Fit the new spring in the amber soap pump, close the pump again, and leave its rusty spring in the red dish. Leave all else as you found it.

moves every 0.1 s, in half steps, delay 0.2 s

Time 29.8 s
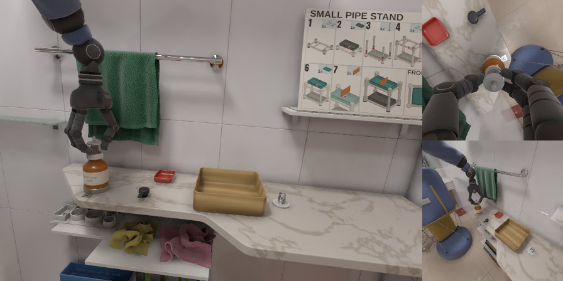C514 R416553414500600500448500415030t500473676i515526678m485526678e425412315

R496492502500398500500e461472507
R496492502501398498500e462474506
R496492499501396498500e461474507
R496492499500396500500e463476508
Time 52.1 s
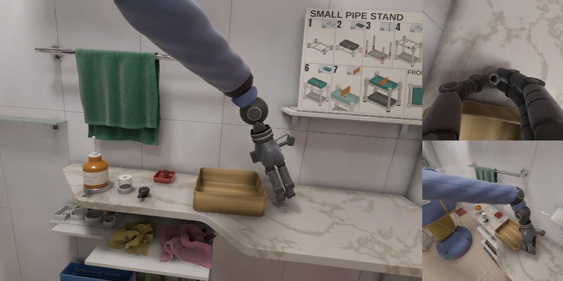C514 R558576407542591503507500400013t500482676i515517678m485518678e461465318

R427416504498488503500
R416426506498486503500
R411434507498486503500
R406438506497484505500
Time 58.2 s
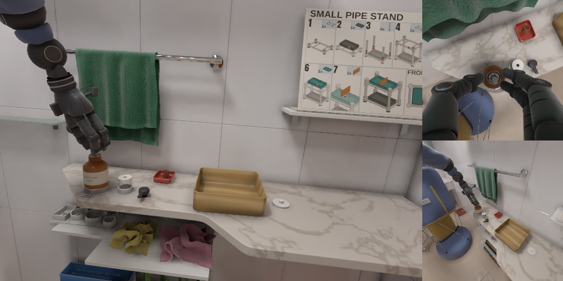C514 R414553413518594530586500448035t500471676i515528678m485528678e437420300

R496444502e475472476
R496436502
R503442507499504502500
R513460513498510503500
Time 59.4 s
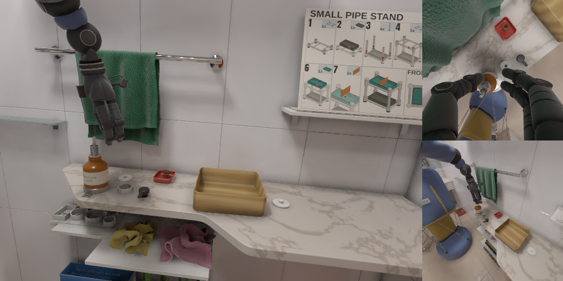C514 R428545416510598517562507422036t500470676i515529678m485528678e438422300

R532558493486542510500
R526558491487536508500
R516550491491524506500
R506536492495514504500
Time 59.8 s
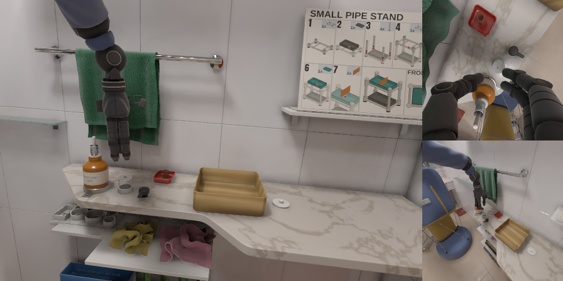C514 R435557414503600505532503405036t500470676i515529678m485528678e444431308

R501516496
R498504499
hold
hold
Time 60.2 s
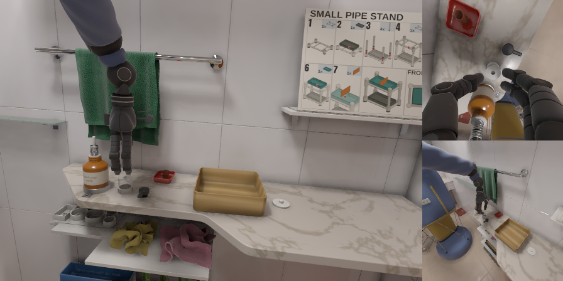C514 R438566412499600500520500402036t500470676i515529678m485528678e448437310

R501508503t500495500i500504500m500505500
R501522503t500492500i500508500m500508500
R501530503
R499532502
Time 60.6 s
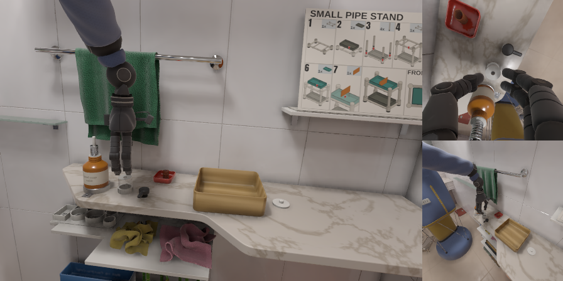C514 R438567412500600500520500402037t500469676i515529678m485529678e448438311

R499530502
R497528501t500499500
R497526501e504512512
R499520502e502510511
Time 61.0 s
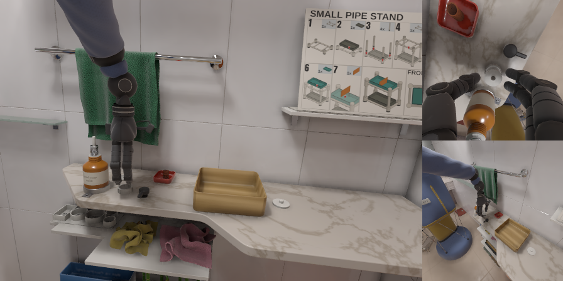C514 R438574413500600500520500402051t500463676i515536678m485536678e451442313

R499510502e503508507
Re503506502
R497498501
hold
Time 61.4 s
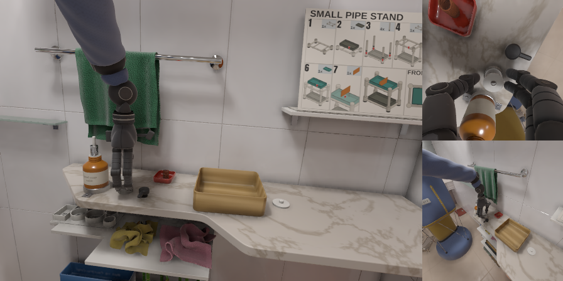C514 R438578413500600500520500402052t500462676i515536678m485536678e451444314

Rt500504500i500496500m500496500
Rt500511500i500489500m500489500
Rt500508499i500494499m500494499
Rt500502500i500498500m500498500
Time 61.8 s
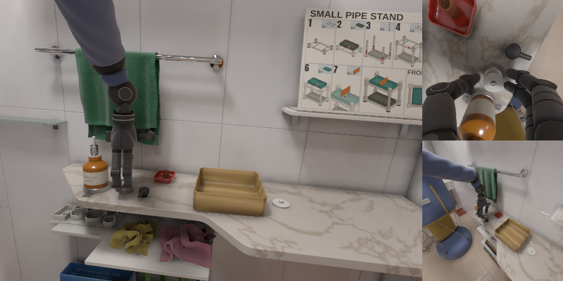C514 R438578413500600500520500402048t500464676i515535678m485534678e451444314

Rt500502500i500499500m500498500
Rt500514496i500489497m500488497
Rt500502500i500498500m500497500
Rt500505499i500496500m500495499
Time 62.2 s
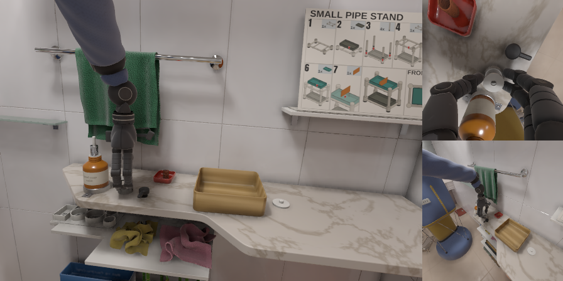C514 R438578413500600500520500402038t500470676i515530678m485529678e451444314

Rt500515495i500490497m500487496
Rt500523491i500484495m500482494
R499496502t500520492i500486495m500483494
R497478501t500518494i500486496m500483495
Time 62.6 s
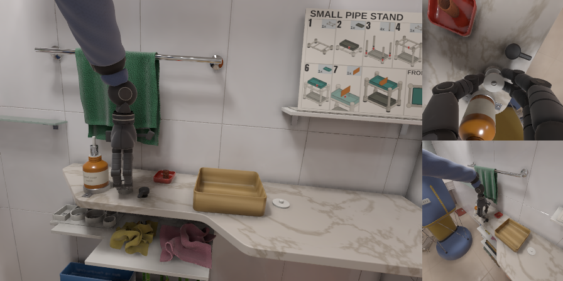C514 R438578413500600500520500402030t500474676i515526677m485527678e451444314

R496456502498496499500t500517494i500487496m500484495
R492428502498482499500t500516495i500488497m500485496
R484410501500470500500t500515495i500489497m500486496
R477402501500460500500
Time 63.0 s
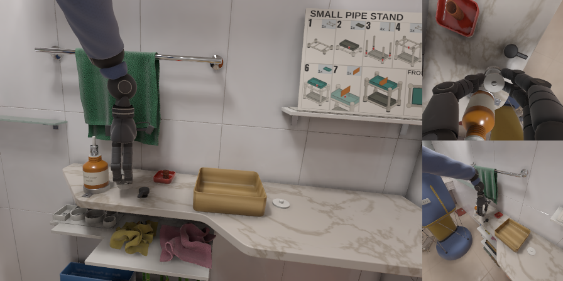C514 R438572413500600500523500403030t500474675i515526677m485527678e450441313

R472406502500452500500t500514495m500487496
R468410505498446499500t500513496i500490498
R463414504497444501500i500491498m500488497e446436490
R458414505499444502500t500512496e445438489
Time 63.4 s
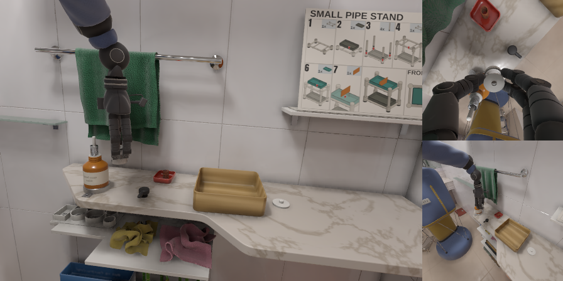C514 R433552413501600500552500415030t500474676i515526677m485527678e441428309

R454416503500446500500m500489497
R449424504500450500500t500511497i500492498
R444436503499458502500t500510497i500493498m500490497
R451466505499470502500
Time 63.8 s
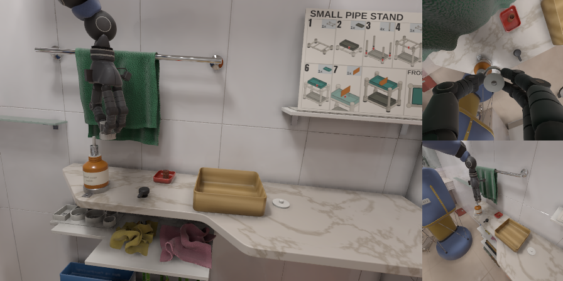C514 R425534413501600501582500443030t500474676i515526678m485527678e429414306

R461496505499480502500t500509497m500491498
R478522504499488502500i500494498
R489532502500492500500
R494524501
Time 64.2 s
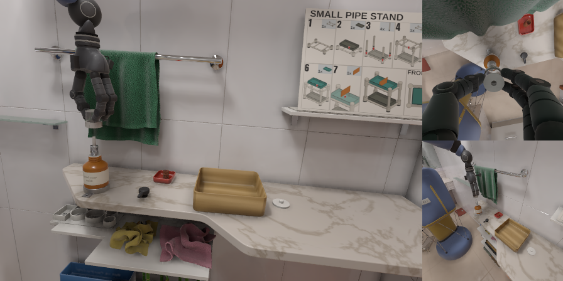C514 R416528414500600500592500460030t500473676i515526678m485527678e423408306

hold
hold
hold
hold
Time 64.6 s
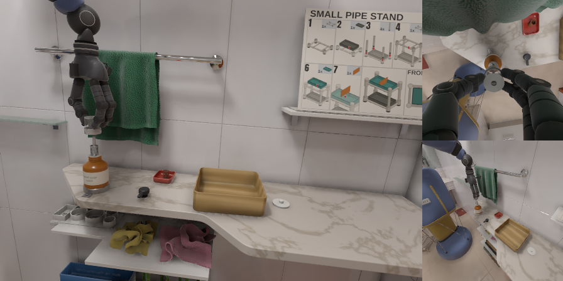C514 R415533414500600500593500463031t500473676i515526678m485527678e424410307

R501514503
R501532503
R501544503
R499548502
R496542502e515518517
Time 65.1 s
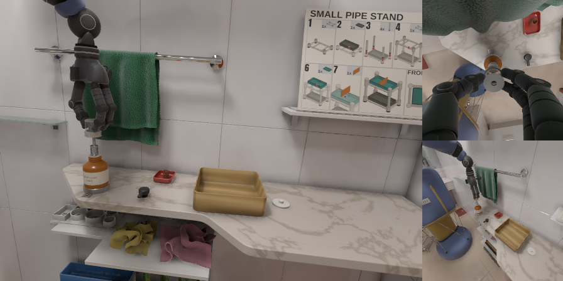C514 R415537414500600500593500463031t500473676i515526678m485527678e426412308

R496534502
R497524501500500500500
R500520500
R499518502
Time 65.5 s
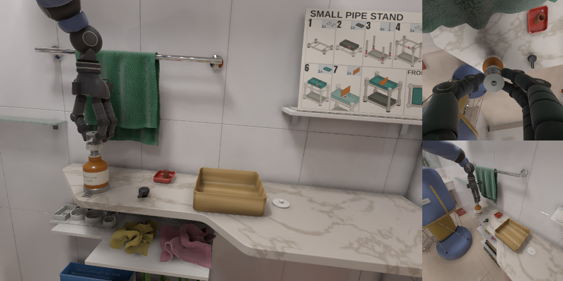C514 R415546414500600500593500463031t500473676i515526678m485527678e429415312

R497520501
R497518501
R499516502
hold
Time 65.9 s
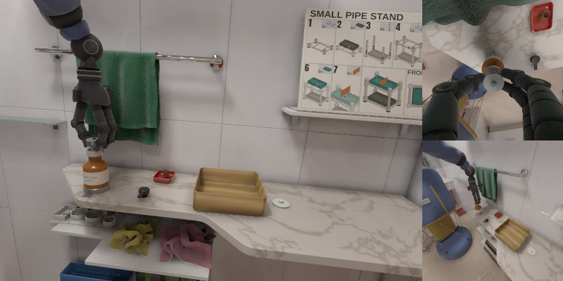C514 R415551414500600500593500463031t500473676i515526677m485526678e431418313

R498502499
Rt500511497i500494498m500491497
Ri500493498
R499502502500504500500
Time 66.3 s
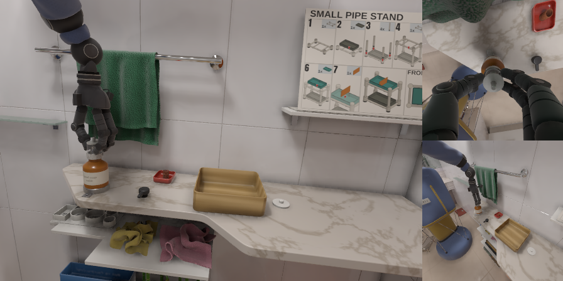C514 R415552414500600500593500463030t500473676i515525677m485526678e432419314

R499502502500526500500t500512496
R499502502500552500500m500490497
R499502502500576500500t500513496i500492498
R501502503500592500500m500489497e523528501
R501502503500598500500t500514496
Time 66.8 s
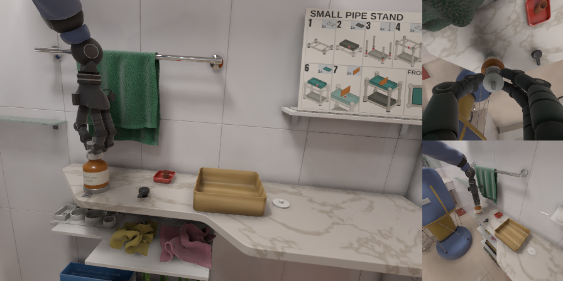C514 R415553414500600500584500446030t500473676i515525677m485526678e434421314

R499502502500600500500
R502502501500600500500e527532499
R502502501500600500500t500512496
R500502500500600500500
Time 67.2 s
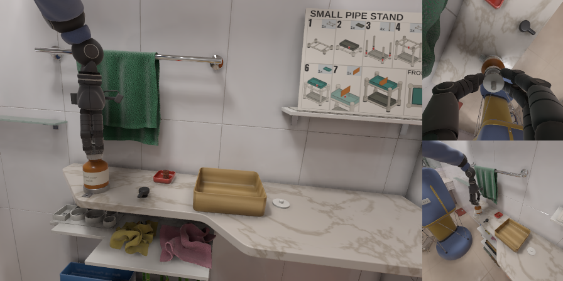C514 R415553414500600500531500405030t500473676i515525677m485526678e439427313

R502502501500602500500e524532500
R502502501500602500500i500493498m500490497
R500502500500600500500
R500502500500600500500e520528499
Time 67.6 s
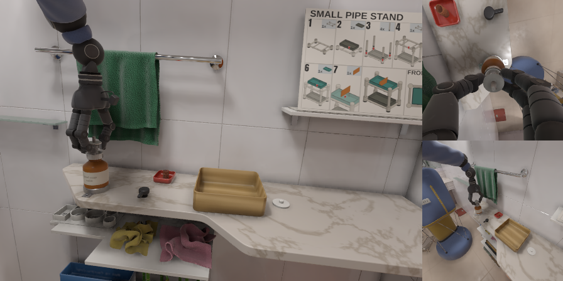C514 R416553414500600500459500409030t500473676i515525677m485526678e444433313

R500504500500600500500
R500502500500600500500i500491498m500488497
R500502500500600500500t500513496e519528501
R500504500500600500500i500490497m500487496
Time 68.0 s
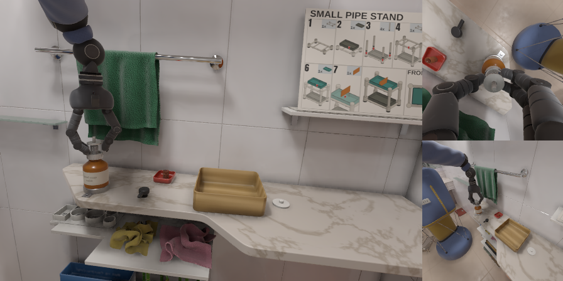C514 R416553414500600500412500452030t500474676i515526677m485527678e448438313

R498502499501600498500
R498502499500600500500t500511497m500488497
R500502500500596500500e512522501
R499502502498592499500e498498503
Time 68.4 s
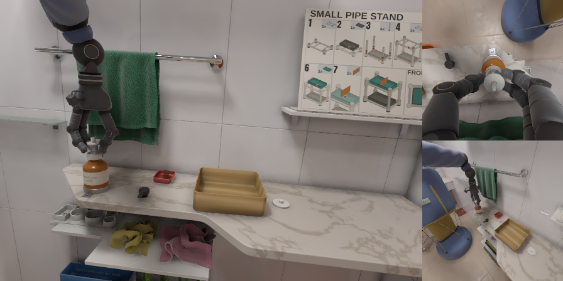C514 R416553414500600501405499532030t500474676i515526677m485527678e452444312

R497502501498592499500e489482502
R497502501500594500500e496494499
R500502500500592500500i500491498m500489497
R500502500500592500500t500511497i500492498
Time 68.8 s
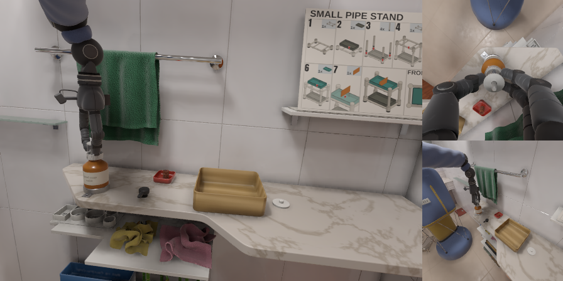C514 R415553413500600500447500585030t500474676i515526677m485527678e452444313

R499502502500588500500t500510497e493488500
R499502502500576500500m500490497e468444497
R497502501501558498500e472454498
R500502500500532500500
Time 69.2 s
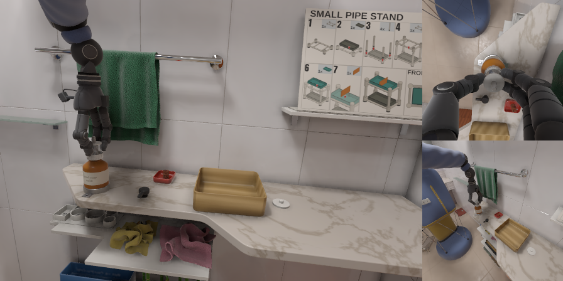C514 R415553413500600500511500599030t500474676i515526677m485526678e452445313

hold
hold
Rt500509497i500493498m500491498
Rt500504499i500497499m500496499
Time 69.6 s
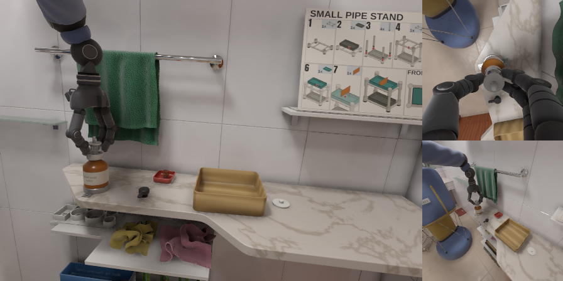C514 R415553413500600500537500593030t500474676i515526677m485526678e449439313

Rt500499500i500501500m500501500
Rt500498500i500502500m500502500
Rt500497500i500503500m500503500
hold
Rt500498500i500502500
hold
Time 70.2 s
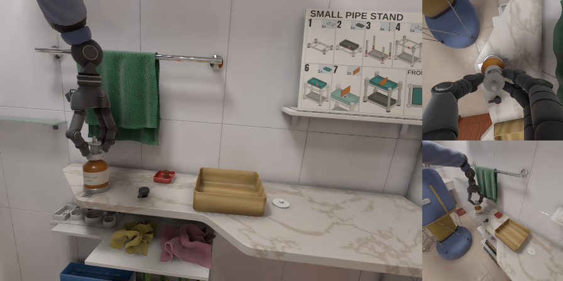C514 R415553413500600500537500593035t500471676i515528677m485529678e449439313

R497498501500498500500t500499500
R499498502500478500500t500498500m500501500
R499498502501452498500e491486499
R499498502499428497500
R499496502498412499500i500501500e484476499
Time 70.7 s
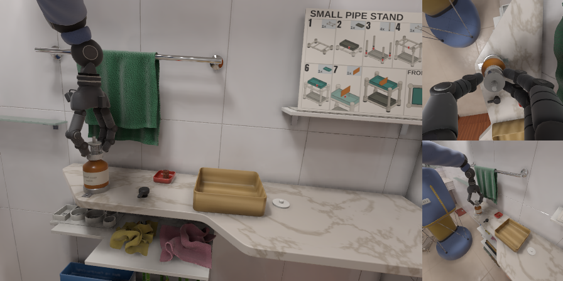C514 R415554413500600500531500595039t500469676i515530677m485530678e449439312

R499498502500404500500
R502498501500402500500e483476496
R502498501500402500500
R499498502498404499500e480474501
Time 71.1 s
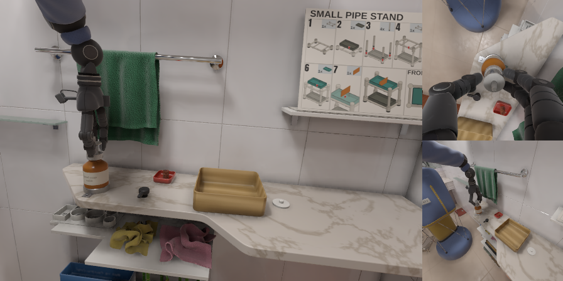C514 R415553413500600500471500596041t500468676i515531677m485531678e445434312

R498498503498404499500
R498498503500402500500e477474501
R499498504500402500500
R498496503500404500500
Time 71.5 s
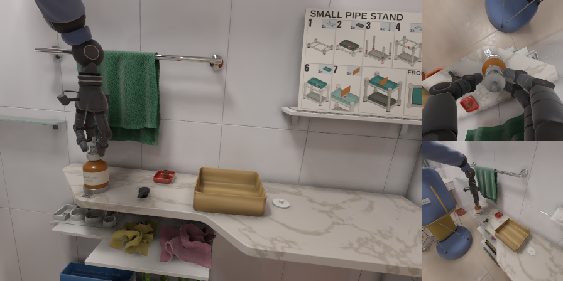C514 R416553413500600500415500552041t500467676i515531677m485531678e441428313

R498498503500404500500e476474503
R498498503500402500500
R498498503501400498500
R498496503501398498500e471472507
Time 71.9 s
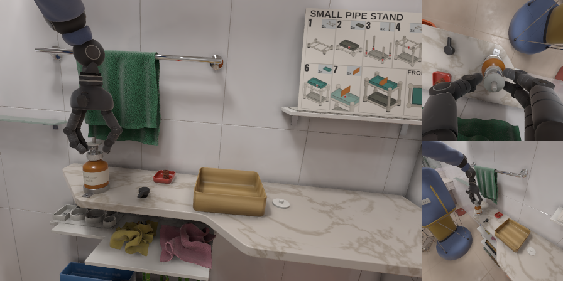C514 R416553414499600500402499483041t500467676i515531677m485531678e435422313

R497498501498398499500
R494496501498398499500
R496498502500398500500e468474507
R496498502500398500500
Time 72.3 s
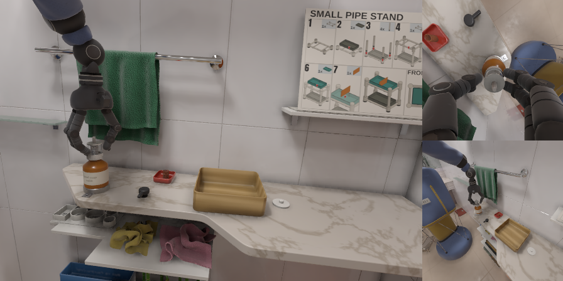C514 R416553414500600500440500420041t500467676i515531677m485531678e429415315

R496498502500398500500
R494498501500404500500e469478506
R497498501500420500500
R497498501500444500500
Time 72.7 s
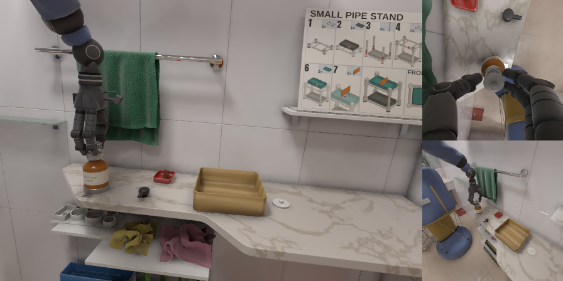C514 R415553414500600500512500401041t500467676i515531677m485531678e421410317

R498498499500474500500
R497498501
hold
hold
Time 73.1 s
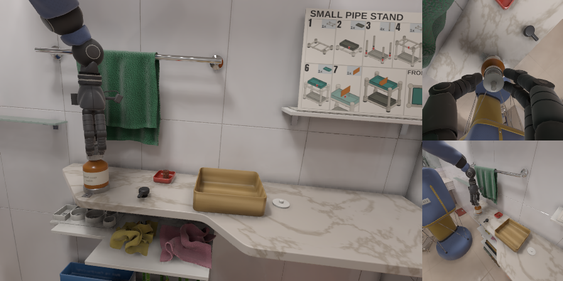C514 R415553414500600500552500415041t500467676i515531677m485531678e417407318

Rt500504500i500497500m500496500
hold
Rt500504500i500497500m500496500
Rt500504500i500497500m500496500
Rt500499500i500497500
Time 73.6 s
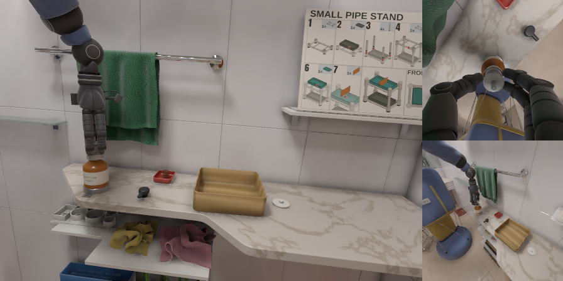C514 R415553414500600500552500415038t500469676i515530677m485529678e417407318

Rt500503499i500499500
Rt500516494i500490497m500488496
Rt500527489i500482494m500480493
R499498502500512500500t500529488i500480493m500478492
R500498500500536500500t500527489e512508496
R500498500500564500500t500525490i500482494
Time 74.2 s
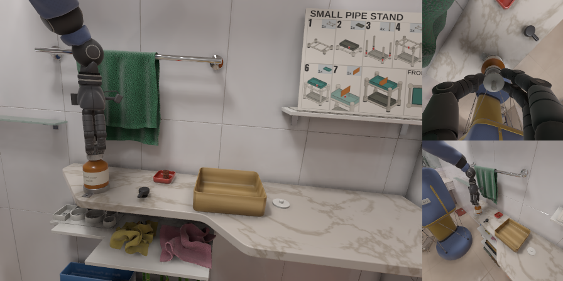C514 R415553414500600500551500414029t500474675i515525677m485526678e417407318

R500498500500586500500t500524491i500483495m500480493
R500498500501598498500t500522491i500484495m500481493e537528489
R500498500501602498500t500522492i500485495m500482494
R500498500500602500500t500521492e534528492
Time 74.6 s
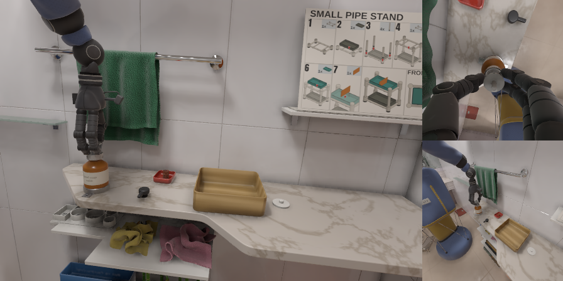C514 R415553414500600500502500400029t500474675i515525677m485526678e422410317

R501498498502602501500i500486496
R500498500500602500500t500520493m500483495e534528492
R500498500500602500500
R498498499500600500500t500519493e529528496
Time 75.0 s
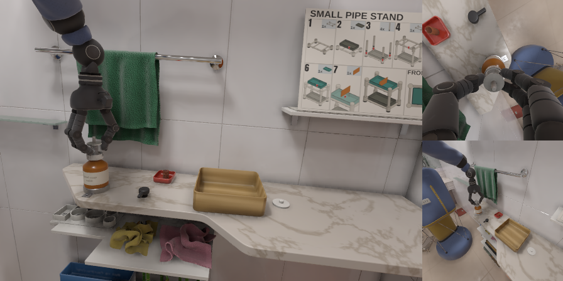C514 R416553414500600500433500426029t500474676i515525677m485526678e429416314

R498498499500600500500i500487496m500483495
R498500499500600500500t500518494m500484495e527530496
R498500499500598500500t500517494i500488496m500485495
R498498499500598500500
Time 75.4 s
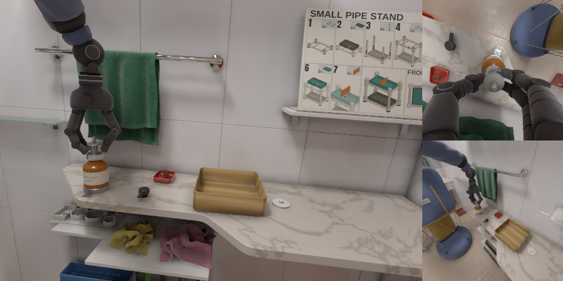C514 R416553414500600500400500491029t500474676i515525677m485526678e436422313

R498498499500596500500e523526499
R498500499500596500500
R497500501498596499500
R497498501500598500500e518526502
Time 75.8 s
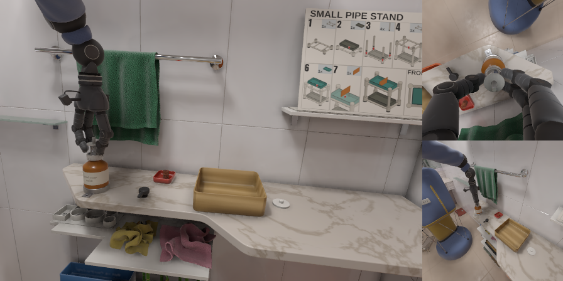C514 R416553413500600501420499560029t500474676i515526677m485526678e441428312

R497498501500598500500
R497500501500598500500
R497500501500596500500e518526502
R497498501500584500500
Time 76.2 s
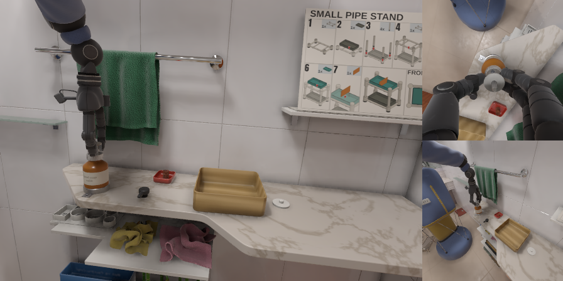C514 R415553413500600500479500598029t500474676i515526677m485526678e445434312

R499498502500568500500
R499498502500538500500
R500498500498514499500
hold
